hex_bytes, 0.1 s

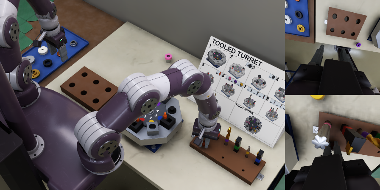R 190 1321 827, -1 100 -1, 95 0 -30, 12. L -384 1105 1128, 1 100 0, 77 -1 -64, 55. Base. Camera 1362, -3 77 63, 100 4 0

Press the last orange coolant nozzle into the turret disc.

8018017E7800800800EFD8008008008008008006A9800800800
